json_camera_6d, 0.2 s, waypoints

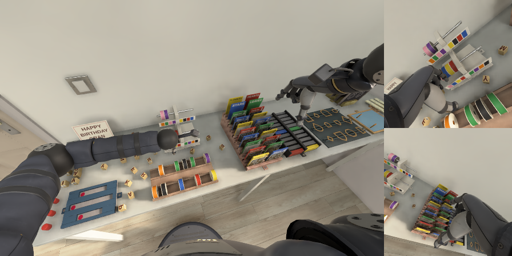R 299 -59 438, 0 64 77, -13 -76 64, 72, tips 15 -12 123, 16 105 124, 6 43 74, -10 40 67, -21 39 59. L -95 87 687, 1 66 75, 28 72 -63, 40, tips 15 -9 125, 15 -84 126, 6 -44 74, -10 -40 66, -21 -39 59. Base. Camera 1507, 0 -64 -77
{"right": {"position": [0.299, -0.059, 0.438], "rotation": [-0.992, 0.099, -0.083, -0.129, -0.761, 0.636], "gripper": 0.072, "thumb": [0.015, -0.012, 0.123], "index": [0.016, 0.105, 0.124], "middle": [0.006, 0.043, 0.074], "ring": [-0.010, 0.040, 0.067], "little": [-0.021, 0.039, 0.059]}, "left": {"position": [-0.095, 0.087, 0.687], "rotation": [0.959, -0.217, 0.180, 0.282, 0.721, -0.633], "gripper": 0.040, "thumb": [0.015, -0.009, 0.125], "index": [0.015, -0.084, 0.126], "middle": [0.006, -0.044, 0.074], "ring": [-0.010, -0.040, 0.066], "little": [-0.021, -0.039, 0.059]}, "base": [0.000, 0.000, 0.000]}

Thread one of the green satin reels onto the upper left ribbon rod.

{"right": {"position": [0.298, -0.059, 0.439], "rotation": [-0.992, 0.099, -0.083, -0.129, -0.761, 0.635], "gripper": 0.072, "thumb": [0.015, -0.012, 0.123], "index": [0.016, 0.106, 0.124], "middle": [0.006, 0.043, 0.074], "ring": [-0.010, 0.040, 0.066], "little": [-0.021, 0.039, 0.059]}, "left": {"position": [-0.082, 0.135, 0.687], "rotation": [0.959, -0.214, 0.183, 0.282, 0.731, -0.621], "gripper": 0.039, "thumb": [0.015, -0.010, 0.125], "index": [0.015, -0.084, 0.126], "middle": [0.006, -0.044, 0.074], "ring": [-0.010, -0.040, 0.066], "little": [-0.021, -0.039, 0.059]}, "base": [0.000, 0.000, 0.000]}
